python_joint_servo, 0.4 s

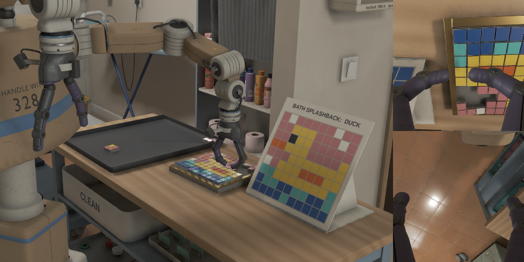R joints 154 30 -126 108 -76 50 67, 336 -269 357, 0 0 -100, 0 100 0, 126, tips 0 -74 146, 0 74 147. L joints 95 38 -112 70 -71 9 96, 464 376 62, 2 -1 -100, -88 47 -2, 22, tips 0 20 130, 0 -19 131. Torso joints 526. Base. Camera 908 -1108 688, -33 89 -32, 94 35 1
right.servo_j([2.693, 0.519, -2.197, 1.892, -1.328, 0.873, 1.174])
right.gripper.move(0.126)
right.move_thumb(0.000, -0.074, 0.146)
right.move_index(0.000, 0.074, 0.147)
left.servo_j([1.653, 0.664, -1.963, 1.227, -1.233, 0.157, 1.669])
left.gripper.move(0.022)
left.move_thumb(0.000, 0.020, 0.130)
left.move_index(0.000, -0.019, 0.131)
torso.move(0.526)
base.move(0.000, 0.000, 0.000)

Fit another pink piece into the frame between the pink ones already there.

right.servo_j([2.697, 0.515, -2.199, 1.886, -1.332, 0.879, 1.167])
left.servo_j([1.751, 0.633, -2.042, 1.228, -1.261, 0.249, 1.687])
left.gripper.move(0.021)
left.move_index(0.000, -0.018, 0.131)
torso.move(0.524)
